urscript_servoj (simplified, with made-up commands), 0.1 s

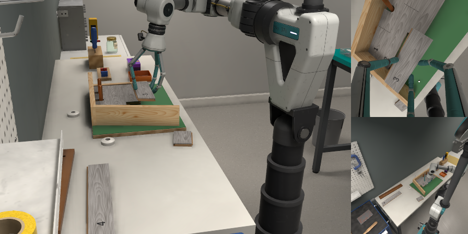R joints 97 99 -91 128 -94 87 38, 340 -404 106, 17 -3 -98, -97 17 -18, 54, tips 0 -40 199, 24 19 198, -23 19 197. Torso joints 415. Base. Camera 783 961 614, -35 -85 -40, -93 37 1
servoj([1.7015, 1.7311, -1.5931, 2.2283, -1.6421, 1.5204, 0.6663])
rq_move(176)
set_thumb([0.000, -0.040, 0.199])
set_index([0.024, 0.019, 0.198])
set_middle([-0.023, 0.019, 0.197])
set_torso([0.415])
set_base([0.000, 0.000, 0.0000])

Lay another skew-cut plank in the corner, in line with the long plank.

servoj([1.6334, 1.7220, -1.6510, 2.2405, -1.7204, 1.4196, 0.6976])
rq_move(198)
set_thumb([0.000, -0.027, 0.197])
set_index([0.018, 0.010, 0.196])
set_middle([-0.018, 0.010, 0.196])
set_base([0.000, 0.000, -0.0003])
